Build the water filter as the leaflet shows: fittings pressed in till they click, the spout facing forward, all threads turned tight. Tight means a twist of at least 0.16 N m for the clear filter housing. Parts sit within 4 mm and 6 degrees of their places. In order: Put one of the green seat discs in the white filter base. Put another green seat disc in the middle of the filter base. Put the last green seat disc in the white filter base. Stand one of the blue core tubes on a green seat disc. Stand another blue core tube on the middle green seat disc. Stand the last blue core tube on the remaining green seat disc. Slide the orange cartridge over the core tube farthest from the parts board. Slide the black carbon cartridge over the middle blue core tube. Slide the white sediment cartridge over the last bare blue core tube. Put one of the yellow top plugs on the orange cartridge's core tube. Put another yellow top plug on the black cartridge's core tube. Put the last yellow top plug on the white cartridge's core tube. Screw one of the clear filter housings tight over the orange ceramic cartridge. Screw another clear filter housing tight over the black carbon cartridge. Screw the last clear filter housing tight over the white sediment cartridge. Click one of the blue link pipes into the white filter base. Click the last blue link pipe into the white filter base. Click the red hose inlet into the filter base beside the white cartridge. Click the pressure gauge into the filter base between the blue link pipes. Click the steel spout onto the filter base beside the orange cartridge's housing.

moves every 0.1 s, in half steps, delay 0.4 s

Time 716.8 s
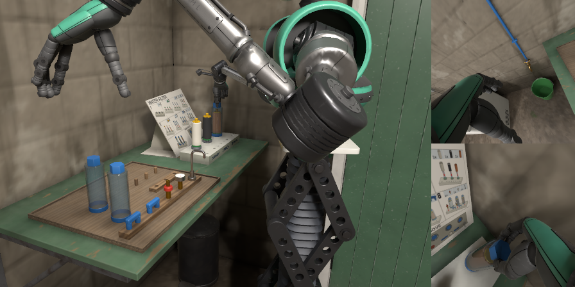C518 R502576687498600502528499596031t513524624i524570625m506572625r490540560l479540555e554546600 L450519388501600500600499492096t515512623i521394624m504394625r487393622l472396602e535523363

R502498501500490500500t501498500i500502500m500502500
R502500501500456500500t501498500i500502500m500502500
R503502502498416499500t501494500i500506500m500506500r500500501l501500501
R504502500500394500500t501495500m500505500r500500502l500500502e595526496
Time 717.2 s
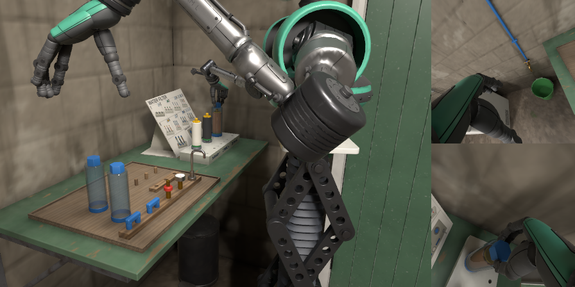C518 R502576687499600503555499584035t512522624i524571625m506573626r490540561l478540555e546542601 L450519388501600500600499492096t515512623i521394624m504394625r487393622l472396602e535523363

R504498500500388500500t502504500i499496500m500496500r500500505l500499505
R503496499500388500500t501506500i499495500m500494500l500499504
R500496500501396503500i500495500
R499498502501434503500t500504500i500494500m500494500
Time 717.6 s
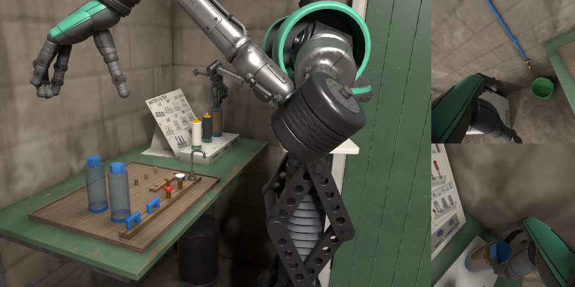C518 R501576687499600502507498600045t514518624i524577625m506578626r490540562l479540556e559547600 L449519388501600500600499492096t515512623i521394624m504394625r487393622l472396602e535523363

R499498502501474503500i500497500m500497499
Rt501511498i499494499m500494498r500500498l500501498
Rt502520494i499491497m500492496r500500497l501500497
R501500498500506500500t502522494m500491497l501500497
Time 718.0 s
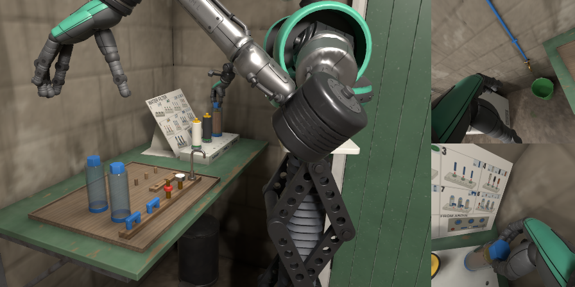C518 R501576686499600502442498582035t515522624i524572626m506572626r490540566l479539560e568546601 L450518388501600500600499492096t515512623i521394624m504394625r487393622l472396602e535523363

R499500497500544500500t502522494i499489497m500490497r500500497l501501497
R497500498498586499500r500500497l501500498
R497500498500608500500m500489497l500500498
R496500500500614500500r500500497l500500498
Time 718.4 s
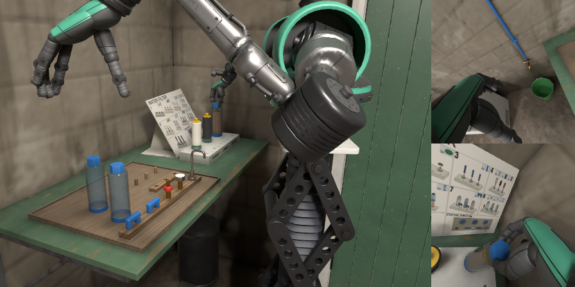C518 R501576686498600502442498581032t515524624i524570625m506571625r491540563l479539557e568546601 L450519388501600500600499492096t515512623i521394624m504394625r487393622l472396602e535523363

R496500500500614500500
R496500500501606498500t503516496i499491498m500492497
R498498499501568498500t502505499i500497499m500497499r500500501
R500498500t501500500i500501500m500501500l500500501
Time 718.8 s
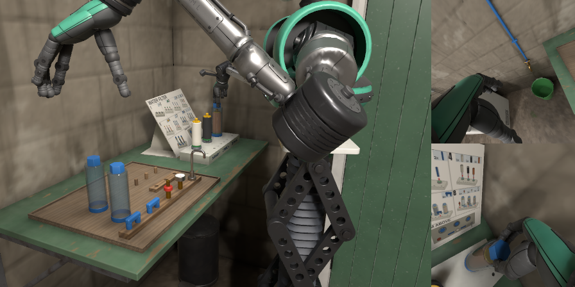C518 R501576686498600502497498600031t514524624i524570625m506571625r491540561l479539555e563547600 L450518388501600500600499492096t515512623i521394624m504394625r487393622l472396602e535523363

Rt501499500i500502500
R500498500500492500500t501498500i500502500m500501500
R502500501500464500500t501498500i500502500m500502500e540512503
R502502501498432499500t501494500i500505500m500505500r500500501l500500501
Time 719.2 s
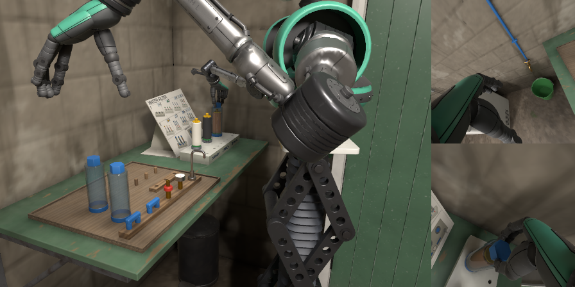C518 R502576687498600503555499584033t512523624i524571625m506572625r491540560l479540554e546542601 L449519388501600500600499492096t515512623i521394624m504394625r487393622l472396602e535523363

R502500501500416500500t502495500r500500503l500500502
R502498501500412500500m500502500r499501503l500500503
R503498499500412500500r499501503
R501500498499412502500t501503500i500497500m500497500r500500504l500499503
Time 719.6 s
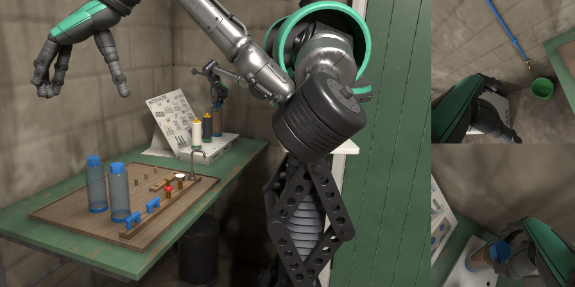C518 R501576687499600502532498595039t513520624i524574625m506575625r491540560l479540555e554544601 L449519388501600500600499492096t515512623i521394624m504394625r487393622l472396602e535523363

R500500500499412502500t500505500i500495500m500495500r500500503
R502500501499418502500m500495500
R502498501501448503500t500504500i500495500m500495500
R500498500501480503500t500503500i500495500m500494499
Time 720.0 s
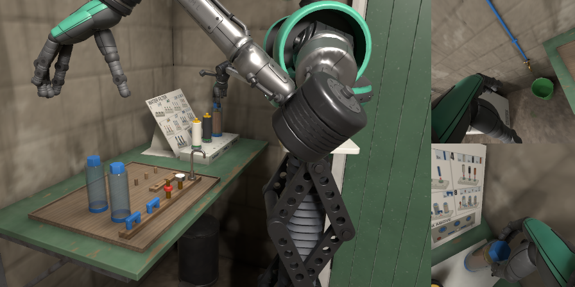C518 R501576686499600501470498595045t515517624i524577625m506577625r490540564l478540558e566547600 L450519388501600500600499492096t515512623i521394624m504394625r487393622l472396602e535523363

R500500500i499500500m500494500
R500500500500506500500t500503499i499498499m500498499r500500499
R501500498500536500500t501512498i499494499m500495498r500500497l501501498
R499500497498568499500t502520495i499490498m500491496
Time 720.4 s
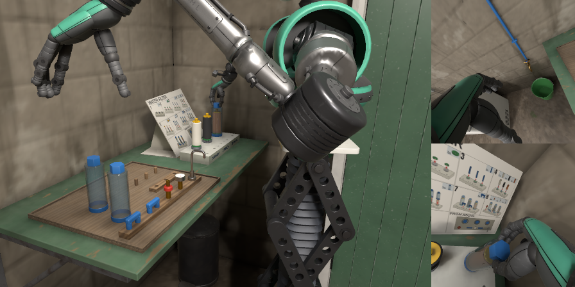C518 R501576686498600501435498576035t515522624i524572626m506572626r490540566l478539559e568545601 L450518388501600500600499492096t515512623i521394624m504394625r487393622l472396602e535523363

R498500499500586500500t502520495i499490498m499490496r500500497l501501497
R498500499500590500500t503520495i499489497m499488496r500500497
R498500499500590500500r500500497l500500498
R498500499501590498500i499489498r500500497l500500498e438482510
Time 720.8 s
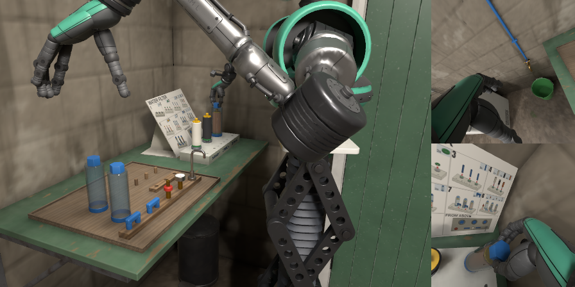C518 R501576686498600501455498589033t514524624i524571625m507571625r490540564l479540558e567546600 L450519388501600500600499492096t515512623i521394624m504394625r487393622l472396602e535523363

R498500499501590498500r500500497l500500498
R498500499501584498500t502515497i499492499m500491498
R498498499498552499500t501505499i500497499m500497499r500500501l500500501
R500500500498518499500t500499500i500501500m500501500
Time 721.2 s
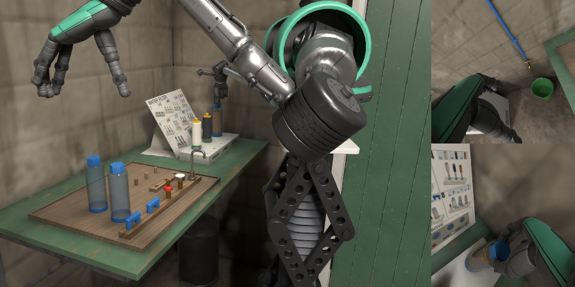C518 R501576687498600502518498598032t514524624i524570625m506571625r490540561l479540555e558546601 L450518388501600500600499492096t515512623i521394624m504394625r487393622l472396602e535523363

Rt501498500
R500500500500492500500t501498500i500502500m500501500
R502500501500456500500t501498500i500502500m500502500
R502502501500414500500t501495500i500505500m500505500r500500501l500500501
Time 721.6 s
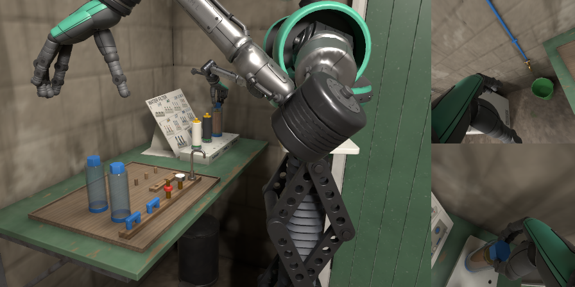C518 R502576687498600502555499584034t513523624i524571625m507572625r490540560l478540555e547541602 L449519388501600500600499492096t515512623i521394624m504394625r487393622l472396602e535523363

R504500500500392500500m500504500r500500502l500500502
R504498500500388500500t501503501i500496500m500496500r500500505l501499504
R504496500500388500500i500495500
R500498500501396503500i500495500
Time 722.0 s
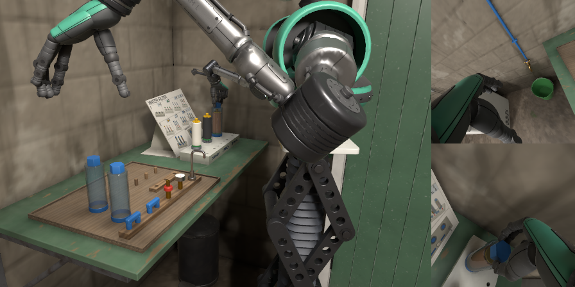C518 R501577687499600502526498596040t514520624i524574625m506575626r490540561l478540555e555545601 L449519388501600500600499492096t515512623i521394624m504394625r487393622l472396602e535523363

R497496501501434503500t500506500i500494500m500499500l500500501
R498498499501474503500t500506500i500499500
Rt500508498i499496499m500496499r500500499
R499498497500506500500t501516496i499492498m500492498r500500497l500500497
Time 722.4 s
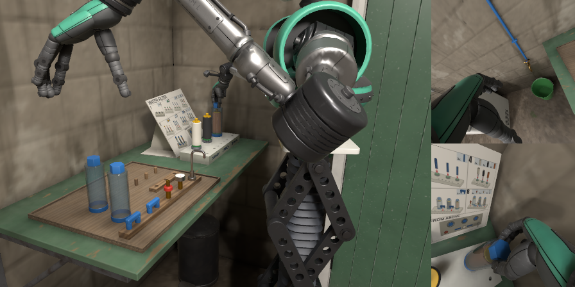C518 R501576686499600501450499587035t515522625i524572626m506572626r490540566l479539559e568546601 L450518388501600500600499492096t515512623i521394624m504394625r487393622l472396602e535523363

R498500499500544500500t502522493i499488497m499488496l501500497
R498498499500578500500t502516496i499491498m499491497l501500499
R498498499500562500500t501505499i499498499m500497499r500500501l500500501
Rt501499500i500502500m500501500r500500502
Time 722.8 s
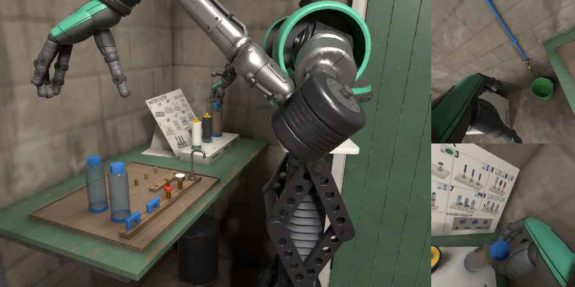C518 R501576686499600501442498581033t515524625i524572626m507572626r490540565l479539559e569545601 L450519388501600500600499492096t515512623i521394624m504394625r487393622l472396602e535523363

R500498500500502500500t501498500i500503500m500502500l500500502
R500498500500496500500t502505499i500499500m500498499r500500502
R500498500500484500500t502514497i499494499m500493498r500500499l500500499
R500498500500472500500t502522495i499489498m500489497r500500497l501500497
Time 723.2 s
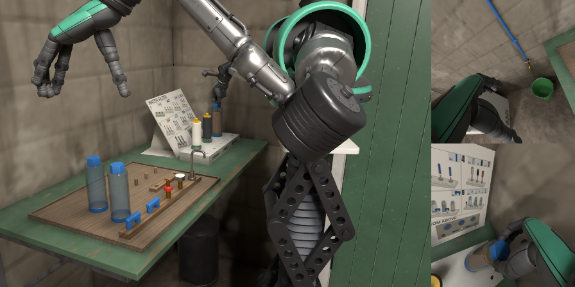C518 R501577686498600502476498597033t513523624i524571625m506572626r490540564l479539558e566547600 L450519388501600500600499492096t515512623i521394624m504394625r487393622l472396602e535523363

R500498500500476500500t502523494i499489498m500489497
Rr500500497l501501497
R500500500r500500497
R500500500500502500500l500500498
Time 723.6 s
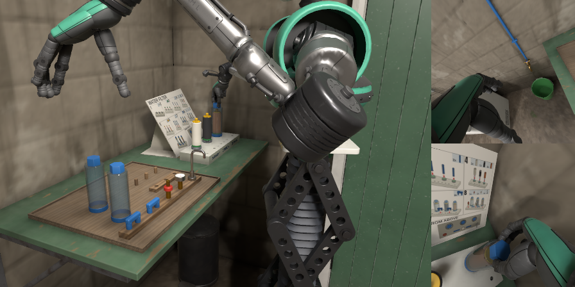C518 R501576686498600501465498594033t515524624i523572625m506571625r490540564l479539558e567547600 L450518388501600500600499492096t515512623i521394624m504394625r487393622l472396602e535523363

R500500500500518500500r500500497l500500498
R500500500500534500500t501517496i499492499m499492498e492498502
Rt501506499i500497499m500497499r500501500l500501500
Rt501499500i500501500m500501500r500500502l500500501
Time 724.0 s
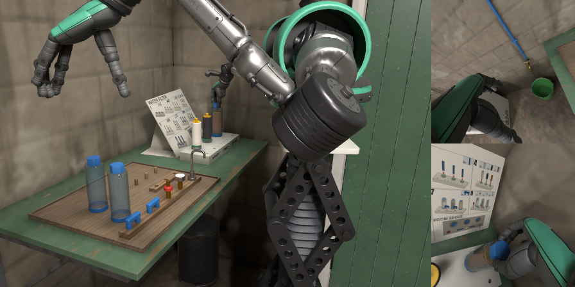C518 R501576686498600502462498592032t515524624i524571625m507571625r491540561l479540555e567546600 L450519388501600500600499492096t515512623i521394624m504394625r487393622l472396602e535523363

Rt501499500i500502500
R500500500500496500500t501505499i500498499m500498499r499500506l500499505
R500500500500482500500t501514497i499493499m499493498r499500503l500500503
R500500500500470500500t502521495i499489498m499490497r499501500l500501500
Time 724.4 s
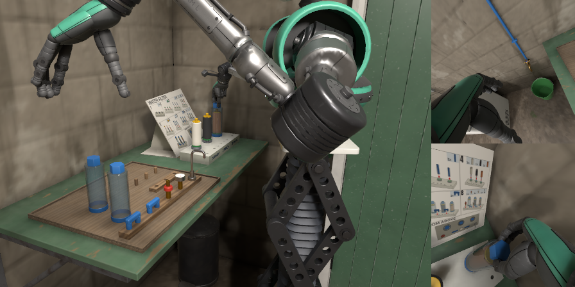C518 R501576686498600502476498597034t514523625i524572625m507572626r491540560l479540554e566546601 L450519388501600500600499492096t515512623i521394624m504394625r487393622l472396602e535523363

R500498500500478500500t502524494i499489498m500489497r500500497
R502498501500490500500r500500497l501501498
Rm500490497r500500497l501501498
R500500500500502500500i499489498l500501498
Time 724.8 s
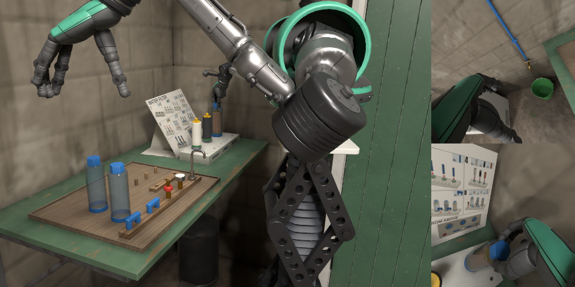C518 R501576686499600502465498594032t515524624i524572625m506571625r490540564l478540557e567546601 L450519388501600500600499492096t515512623i521394624m504394625r487393622l472396602e535523363

R500500500500520500500t501522494r500501497l500500498
R500500500500534500500r500501497l500500498
R499500502500526500500
Rr500501498l500501498
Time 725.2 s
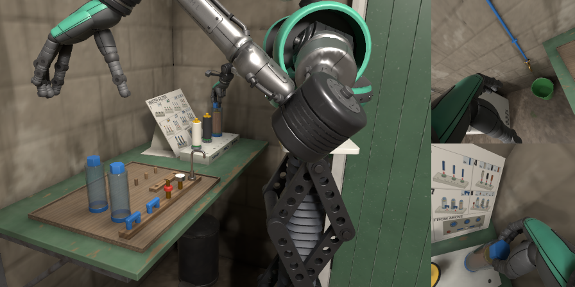C518 R501576686499600501461498592032t515524625i524572625m507571625r490541560l479541554e568546601 L450519388501600500600499492096t515512623i521394624m504394625r487393622l472396602e535523363

R500498500500502500500
hold
hold
R500500500500498500500t502517495i499492498m500492497r500501499
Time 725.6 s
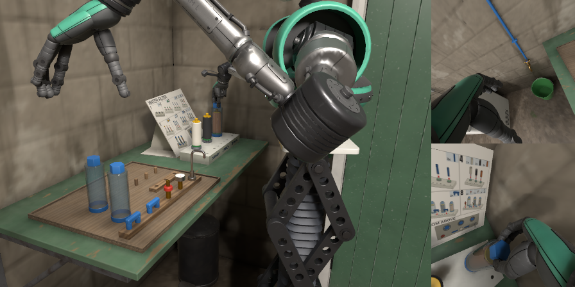C518 R501576686498600502477498597032t514524625i524571625m507571625r490542557l478541552e566546601 L450519388501600500600499492096t515512623i521394624m504394625r487393622l472396602e535523363

R500500500500496500500t500506499i500497499m500497499r500501500
Rt500499500i500501500m500501500r500499500
R500500500500498500500t501504500i499498500m499498500r500498510l501497508
R500500500500494500500t502513497i499493499m499494498r500498508l501497507
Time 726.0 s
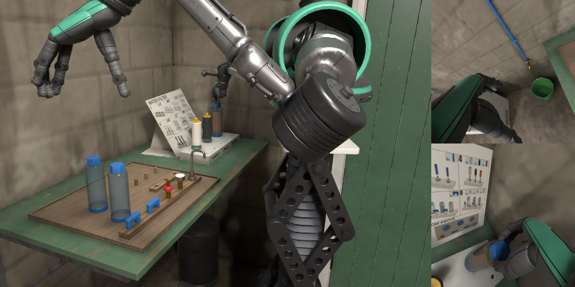C518 R501576686498600502477498597032t514524624i524571625m507571625r490542556l478542551e566546601 L450519388501600500600499492096t515512623i521394624m504394625r487393622l472396602e535523363

R500500500500488500500t502522494i499489498m499490497r500500503l501499503
Rt502524493i499488497m500489496r500500497l501501498
Rm500490497r500500497
Rr500500497l500500498
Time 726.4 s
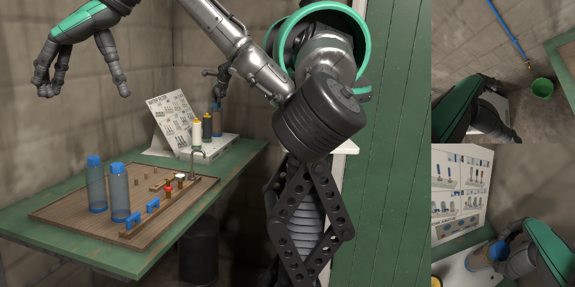C518 R501576686498600502474498597033t514523625i524572626m506572625r490540563l479539557e566546601 L450519388501600500600499492096t515512623i521394624m504394625r487393622l472396602e535523363

Rr500500497l500500498
Rl500500498
R500500500500510500500
R500500500500520500500t501518496i499491498m500493498r500501499l500500499
Rt501506499i499497499m500497499l500501500
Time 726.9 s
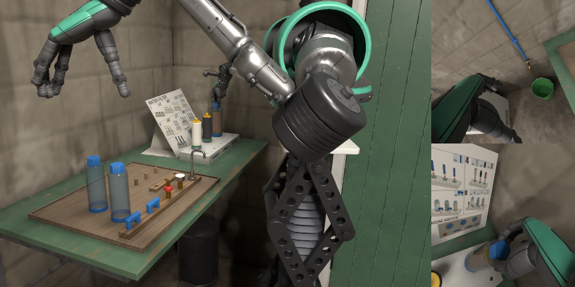C518 R501576686498600502470498595032t515524624i524571625m506571625r490541560l479540554e567546601 L450519388501600500600499492096t515512623i521394624m504394625r487393622l472396602e535523363

R500500500500502500500t501499500i500501500m499500500r500500501l500500501
Rt501499500i500502500m500501500
R500500500500496500500t501505499i499498500m500498500r500499508l500498507
R500500500500488500500t502514497i499494499m500494498r500500505l500499505
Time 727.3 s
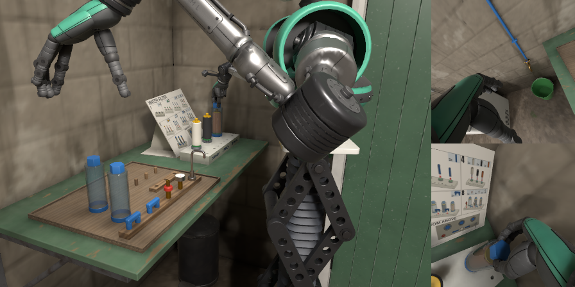C518 R501576686498600502478498598032t514524625i524571625m506571625r490541558l479540553e565546600 L450519388501600500600499492096t515512623i521394624m504394625r487393622l472396602e535523363

R500500500500480500500t502522494i499489498m500490497r499501501l500500501
R500500500500484500500t502524493i499488497m500490496r500500497l501501497
Rm500490497r500500497
Rr500500497l501501498
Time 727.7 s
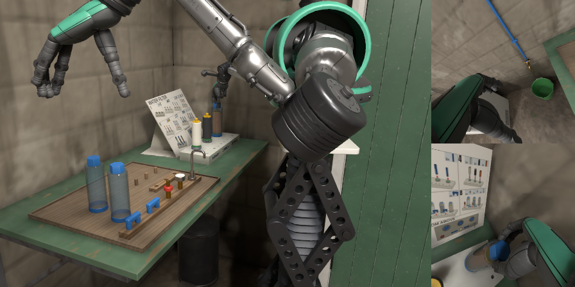C518 R501576686498600502476498597034t514523624i524572625m506572625r491540562l478539557e566546600 L450519388501600500600499492096t515512623i521394624m504394625r487393622l472396602e535523363

R500498500500502500500t500516496i499492498m500494498l500501498
R500498500500510500500r500501497l500500498
R500498500500518500500t500512498i499494499m500495499l500500499
R500498500500514500500t500504500i500498500m500498500r500500501
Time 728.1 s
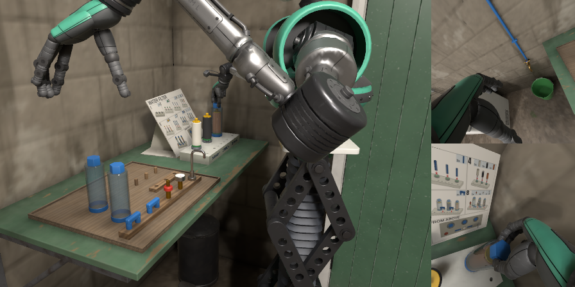C518 R501576686498600502468498595032t515524624i524571625m506571625r490540561l479540555e567546600 L450519388501600500600499492096t515512623i521394624m504394625r487393622l472396602e535523363

R500500500500504500500t501500500i500501500m499500500l500500501
R502500501500498500500t502499500i500501500m500501500
R502500501500496500500t502504500i499498500m500499500r500499507l500499506
R500500500500484500500t501511498i499495499m500495499r500500505l501499504
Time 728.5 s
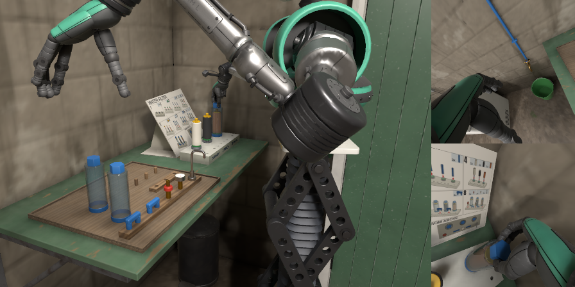C518 R501576686498600502476498597033t514524624i524571625m507572625r490541558l479540553e566547600 L450519388501600500600499492096t515512623i521394624m504394625r487393622l472396602e535523363

R500500500500472500500t501517496i499492499m500492498r500500501l501500501
R500500500500476500500t501519495i499491498m500492497r500500497l501501498
Rt500518495r500500497
Rr500500497l500500498
